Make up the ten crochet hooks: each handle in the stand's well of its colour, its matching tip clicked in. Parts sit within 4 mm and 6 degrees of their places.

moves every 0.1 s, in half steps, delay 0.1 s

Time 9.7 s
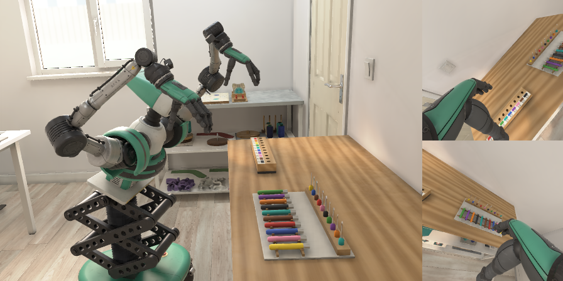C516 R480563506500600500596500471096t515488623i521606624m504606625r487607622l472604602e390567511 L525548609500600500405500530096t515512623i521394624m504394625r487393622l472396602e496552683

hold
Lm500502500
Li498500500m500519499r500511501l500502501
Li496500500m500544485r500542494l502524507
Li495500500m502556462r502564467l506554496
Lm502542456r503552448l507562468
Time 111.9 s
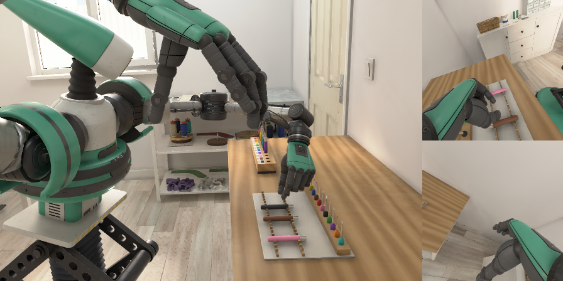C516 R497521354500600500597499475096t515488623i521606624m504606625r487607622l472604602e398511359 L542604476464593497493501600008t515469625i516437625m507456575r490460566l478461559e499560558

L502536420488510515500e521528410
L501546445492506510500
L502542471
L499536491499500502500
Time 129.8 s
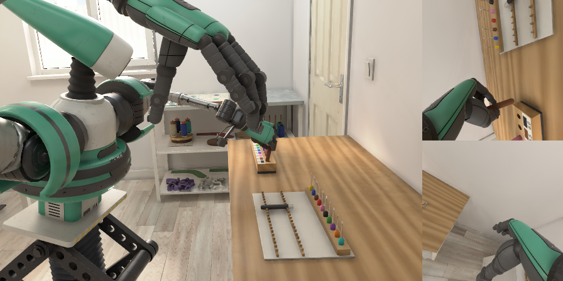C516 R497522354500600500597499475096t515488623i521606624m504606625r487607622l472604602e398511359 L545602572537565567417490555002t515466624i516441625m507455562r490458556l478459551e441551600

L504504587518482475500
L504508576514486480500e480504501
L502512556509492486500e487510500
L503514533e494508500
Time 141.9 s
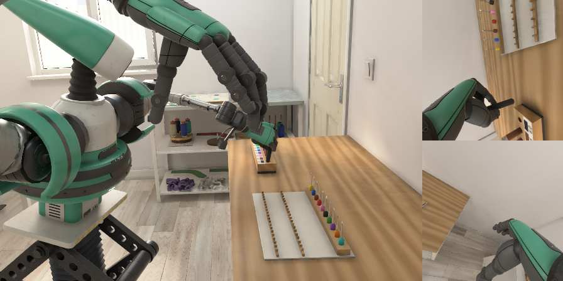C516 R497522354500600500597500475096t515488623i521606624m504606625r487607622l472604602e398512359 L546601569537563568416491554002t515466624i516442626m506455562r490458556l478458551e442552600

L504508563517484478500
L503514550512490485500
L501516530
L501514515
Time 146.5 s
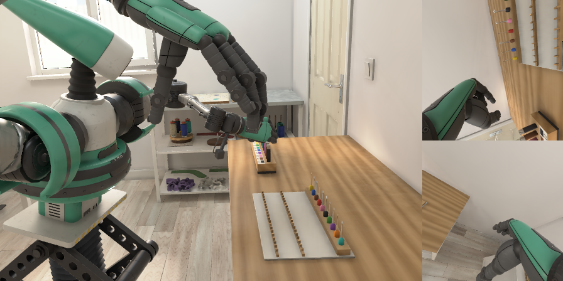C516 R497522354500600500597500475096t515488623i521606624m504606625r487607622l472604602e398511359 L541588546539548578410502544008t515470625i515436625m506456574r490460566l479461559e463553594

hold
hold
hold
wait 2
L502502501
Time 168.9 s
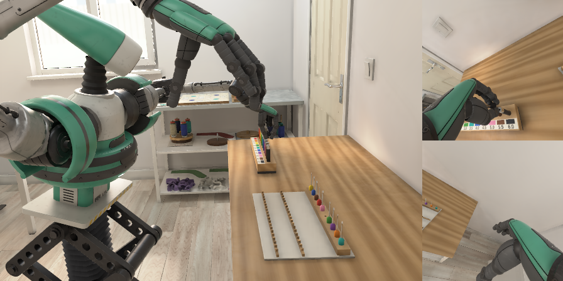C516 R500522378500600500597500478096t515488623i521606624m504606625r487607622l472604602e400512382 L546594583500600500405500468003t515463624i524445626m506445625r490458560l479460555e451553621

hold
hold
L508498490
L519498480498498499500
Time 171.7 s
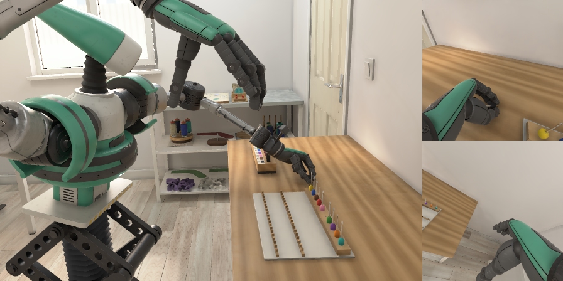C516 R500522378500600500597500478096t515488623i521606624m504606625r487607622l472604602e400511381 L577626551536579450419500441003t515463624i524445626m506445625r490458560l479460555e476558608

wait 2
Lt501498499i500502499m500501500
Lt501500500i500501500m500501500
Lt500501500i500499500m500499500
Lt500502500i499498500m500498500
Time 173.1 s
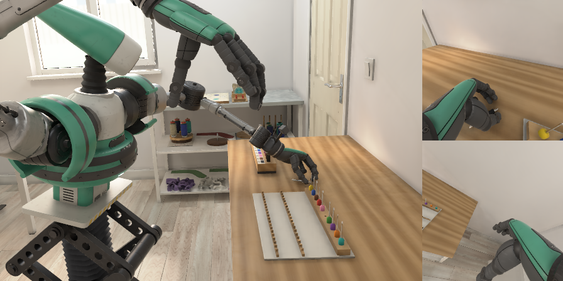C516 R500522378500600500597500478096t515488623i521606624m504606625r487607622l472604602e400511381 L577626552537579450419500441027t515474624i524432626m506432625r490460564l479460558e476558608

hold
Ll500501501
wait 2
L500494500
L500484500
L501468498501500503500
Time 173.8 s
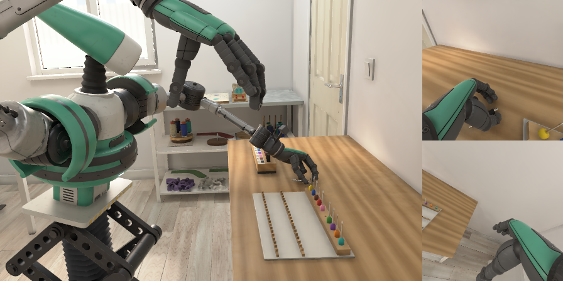C516 R500522378500600500597500478096t515488623i521606624m504606625r487607622l472604602e400511381 L577626552537579450419500441028t515475624i524431626m506432625r490460566l478461560e476558608

L501452498507500505500
L503444499515500510500
L503444497524500516500
L504448495529500520500
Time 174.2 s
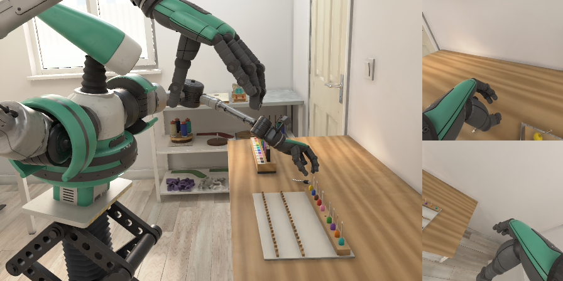C516 R500522378500600500597500478096t515488623i521606624m504606625r487607622l472604602e400511381 L577617552534583455420500441028t515475624i524431626m506432625r490460566l478461560e476555609

L504450495527500519500
L501462496520500514500
L500482500510500508500
hold
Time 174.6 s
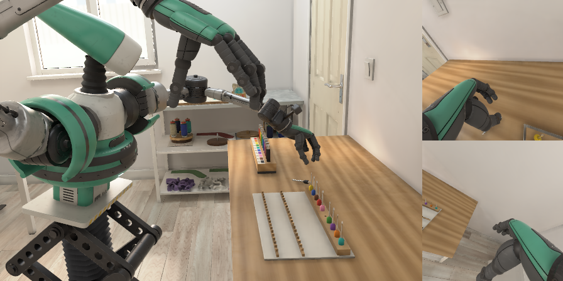C516 R500522378500600500597500478096t515488623i521606624m504606625r487607622l472604602e400511382 L578608551523592469420500441028t515475624i524431626m506432625r490460566l478461560e481551605

L500500500
hold
hold
hold
L500482500503508499500t500495500i500505500m500504500
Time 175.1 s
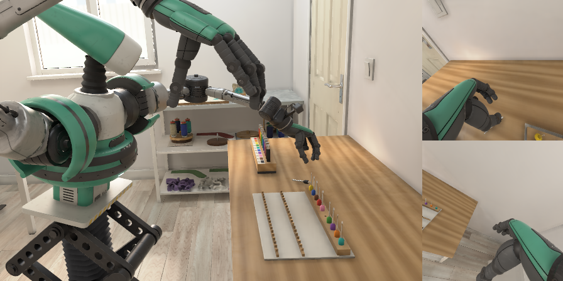C516 R500522378500600500597500478096t515488623i521606624m504606625r487607622l472604602e400511382 L577607551521594471420500441028t515475624i524431626m506432625r490460566l478461560e481551604

L500464500505518498500t501495499i500503499m500502499r500500499l501500499e491484507
L499452491507526499500t500498500i500503500m500501500r500499500l501500500
L497450481509532499500t500499500i500502500m500501500
L497460469510536497500t500497500i500503500r500500499l500499499
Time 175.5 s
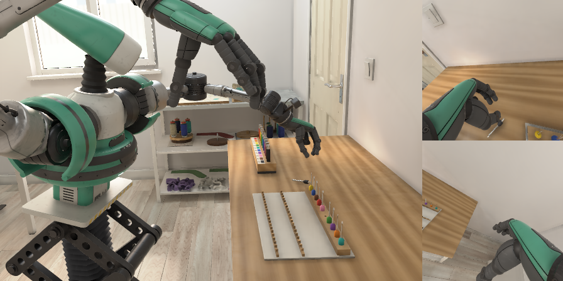C516 R500521378501600500597499478096t515488623i521606624m504606625r487607622l472604602e400511381 L577601551519594472413503450021t515470624i524435625m506434624r490460565l479461559e480548605

L496470462510538497500t500501500i500501499m500499500r500500501l500500501
L495480457512538498500t500496499i500502499m500501500r500500499l500500499
L495484457512536498500t500501500i500499500r500500501l500500501
L495490457510536497500
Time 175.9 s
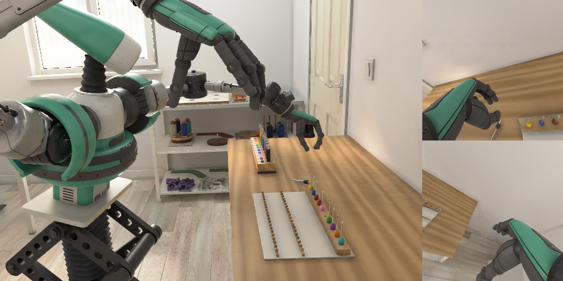C516 R500522378500600500597500478096t515488623i521606624m504606625r487607622l472604602e400511381 L576594543513596476403507476019t515470624i524437625m506434625r490460566l479461559e481547605

L495494457510536497500
L495496459510536497500
L495496459510536497500
L495498459510536497500e515490484
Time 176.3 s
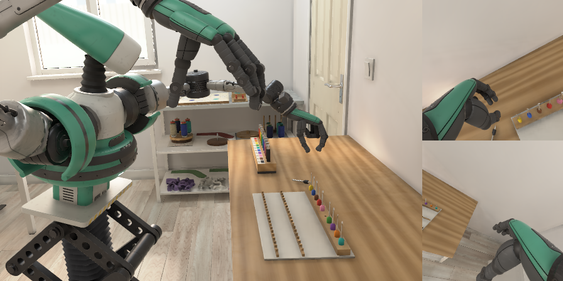C516 R500522378500600500597500478096t515488623i521606624m504606625r487607622l472604602e400511381 L575593534509598480400509503019t515470624i524436625m506436625r490460566l479461560e483546602

L493500458509536499500
L494500457510538497500
L494502457512538498500
L494506457512536498500
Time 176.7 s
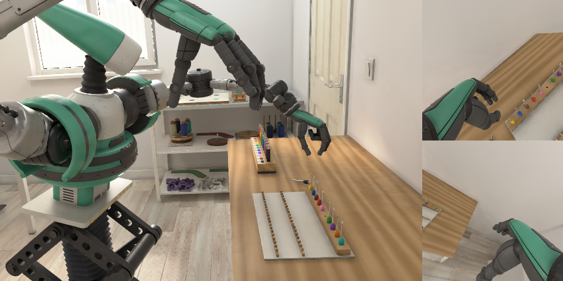C516 R500522378500600500597500478096t515488623i521606624m504606625r487607622l472604602e400511381 L574593526505599486405509530019t515470624i524436625m506436625r490460566l479461560e487545599

L494508455510536497500
L495514453510536497500
L493520452510536497500
L493530458510534497500
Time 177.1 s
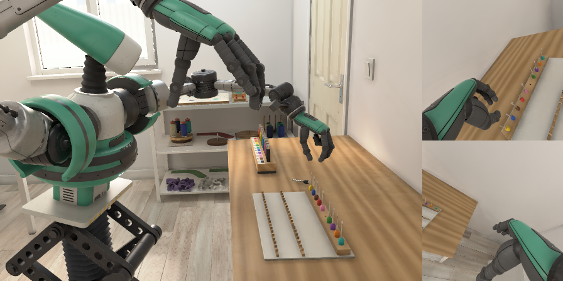C516 R500522378500600500597499478096t515488623i521606624m504606625r487607622l472604602e400511382 L573595516504600493417507555019t515470624i524436625m506436625r490460566l479461560e491546593

L494538467507530499500
L497536481504520500500
L500528496503508499500e505504493
L500516500
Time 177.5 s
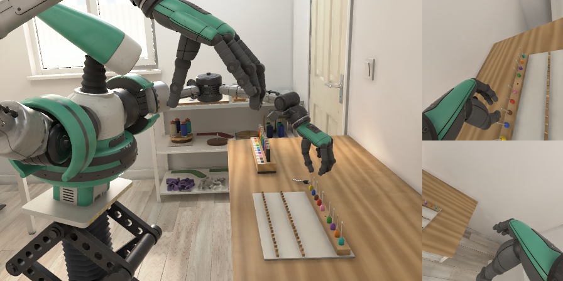C516 R500522378500600500597500478096t515488623i521606624m504606625r487607622l472604602e400511382 L572601510504600497430505571019t515470624i524436625m506436625r490460566l479461560e495549588

L497510501500500500500
hold
hold
hold
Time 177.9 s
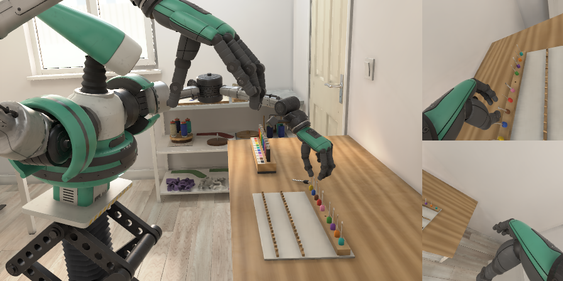C516 R500522378500600500597500478096t515488623i521606624m504606625r487607622l472604602e400511382 L572604509504600498431504572019t515470624i524436625m506436625r490460566l479461560e495549588

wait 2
L501520498
L501542498
L501558498
L502560501498500499500
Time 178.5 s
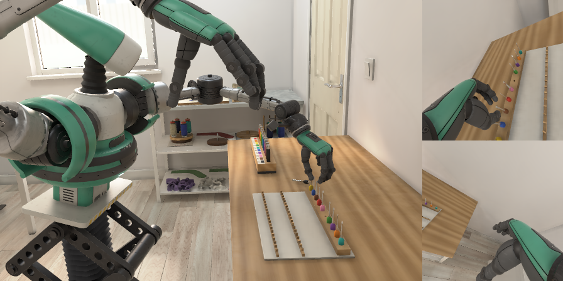C516 R500521378500600500597499478096t515488623i521606624m504606625r487607622l472604602e400511382 L572607509504600498431504572019t515470624i524436625m506436625r490460566l479461560e495550587

L500552500
L498538499
L500520500
L499512502
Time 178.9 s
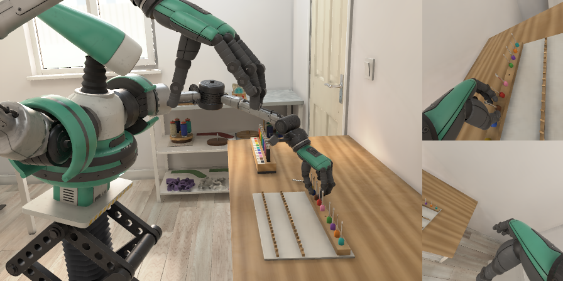C516 R500522378500600500597500478096t515488623i521606624m504606625r487607622l472604602e400511382 L572619509504600497431505572019t515470624i524436625m506436625r490460566l479461560e496555586

L500502500500500500500
hold
hold
hold
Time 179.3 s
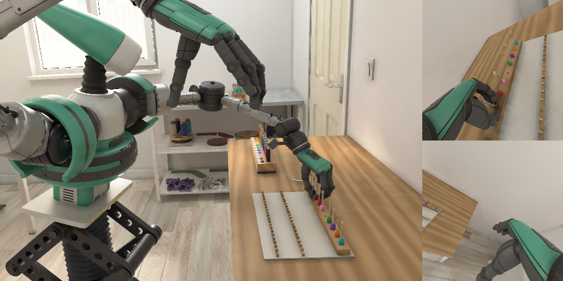C516 R500522378500600500597500478096t515488623i521606624m504606625r487607622l472604602e400511382 L572621509504600497431505572019t515470624i524436625m506436625r490460566l479461560e496555586

Lt500498500i500502500m500502500
Lt500496500i500504500m500504500
Li500504500
Lt500496500i500504500m500504500
Lt500497500i500504500m500504500
Lt500497500i500505500m500504500
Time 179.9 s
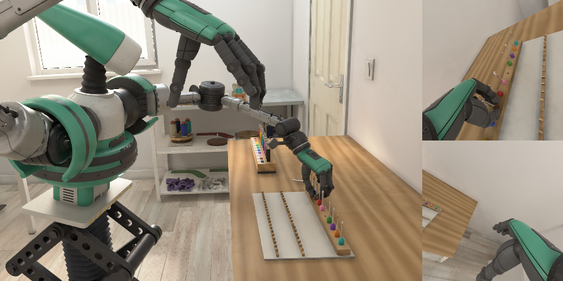C516 R500522378500600500597500478096t515488623i521606624m504606625r487607622l472604602e400511382 L572621509504600497431505572011t515466624i524440625m506440625r490460566l479461560e496555586

Lt500496500i500505500m500504500
Lt500501500i500499500m500504500
Lt500499500i500502500m501500500
Lt501492497i499505498m500502498r500500499l500500499
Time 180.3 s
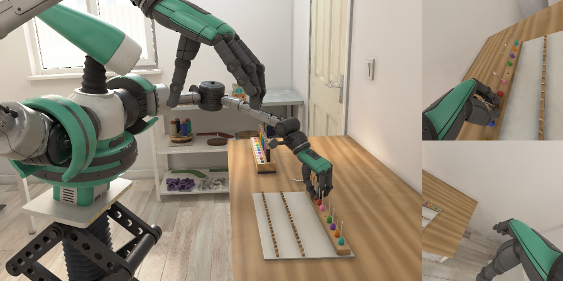C516 R500522378500600500597500478096t515488623i521606624m504606625r487607622l472604602e400511382 L572621509504600497431505572007t515465625i524443626m506443625r490460566l479461560e496555586

Lt501486495i498508497m500504497r500500497l500500497
Ll501500497
Lm499505498r500500497
L500492500r500500497l501499498e500490500
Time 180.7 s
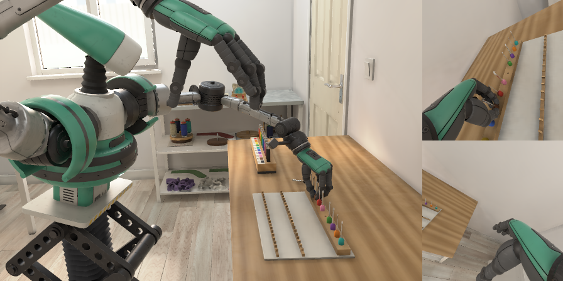C516 R500522378500600500597500478096t515488623i521606624m504606625r487607622l472604602e400511382 L572621509504600497431505572004t515464624i524444625m507444625r490460564l479461557e496555586

L500482500l500500498
L500466500r500500497l500500498
L499452502r500500497l500500498
L500428500
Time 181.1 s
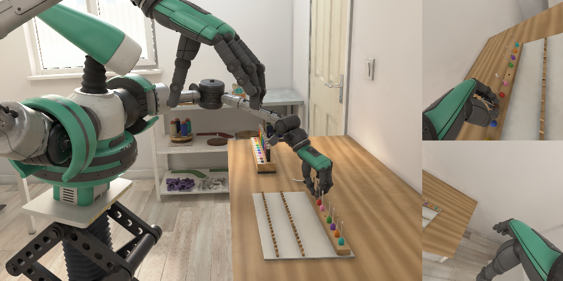C516 R500522378500600500597500478096t515488623i521606624m504606625r487607622l472604602e400511382 L572619509504600497431505572004t515463624i524444625m506444625r490460561l479460555e496553587

L499412502t502488496i499508497r500499497l500499498
L495412513500494500500t502487496m500505498l500499498e490464513
L490424530500488500500
L482440557500480500500m500506498r499499499l500499498
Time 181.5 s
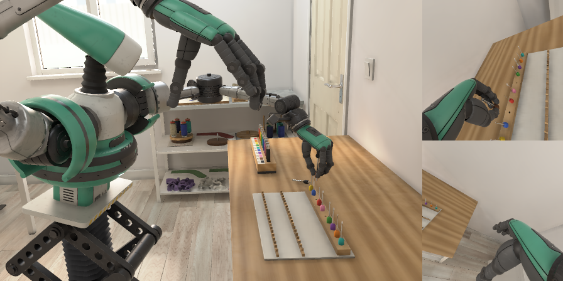C516 R500522378500600500597500478096t515488623i521606624m504606625r487607622l472604602e400511382 L572601510504600497430505571004t515463624i524444625m506444625r491459558l479459553e494548589

L477454579500470500500t502486495i498509497m500507497
L473468588500464500500t502485495i497509497r499499499
L473480588500462500500m500507496r500499499
L473490584499462502500r500498499
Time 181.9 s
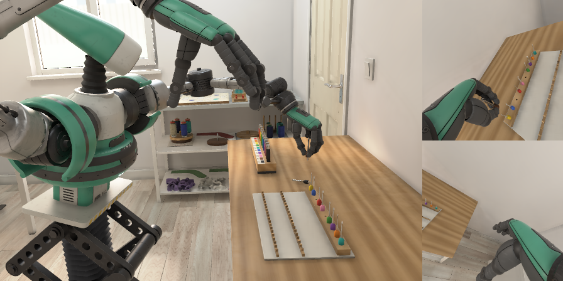C516 R500522378500600500597500478096t515488623i521606624m504606625r487607622l472604602e400511381 L567591525505600498417506556003t515463624i525444625m506444625r490458557l478458551e485545600

L475494578499462502500i498510496
L476496577500462500500
L478496577500462500500
L478498577500462500500
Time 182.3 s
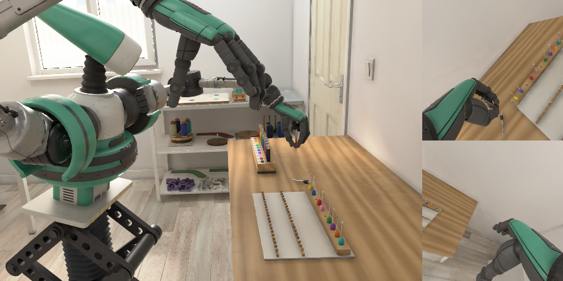C516 R500522378500600500597500478096t515488623i521606624m504606625r487607622l472604602e400511381 L562589540505600498406506534003t515463624i524444625m506444625r490457556l478458551e475546609

L476498577500462500500
L475498578500462500500
L474498580500462500500
L474498587500462500500
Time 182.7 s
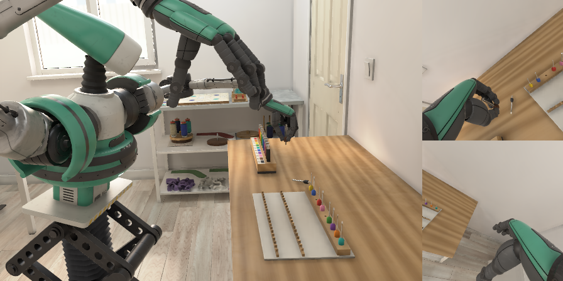C516 R500522378500600500597500478096t515488623i521606624m504606625r487607622l472604602e400511381 L557589556506600499400506506003t515463624i524445625m506444625r490457556l478458551e465549616

L471500594500462500500
L469502600500466500500
L470506598500472500500
Re500500500 L476514583500482500500e448522512
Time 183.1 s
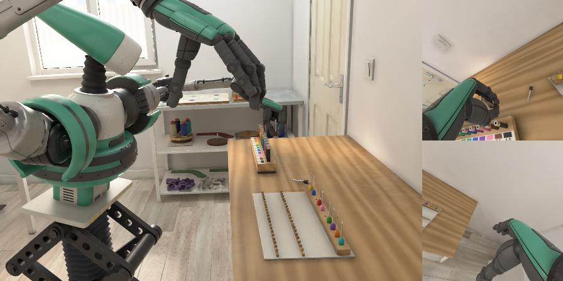C516 R500522378500600500597500478096t515488623i521606624m504606625r487607622l472604602e400511381 L551589576507600500403507478003t515463624i524445625m506444625r490457556l478458551e453552620

L481522564
L490522537502500501500
L493522517
L499516504
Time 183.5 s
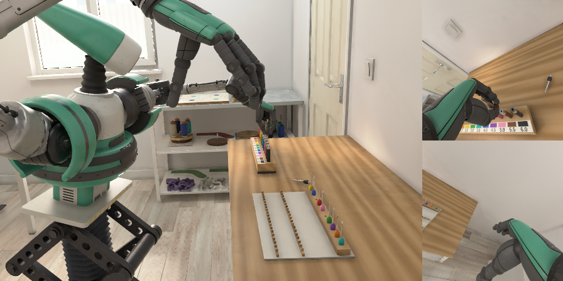C516 R500521378500600500597499478096t515488623i521606624m504606625r487607622l472604602e400511381 L547592592507600501406507468003t515463624i524445625m506444625r490457556l478458551e444555622

L500510500
L500504500
hold
hold
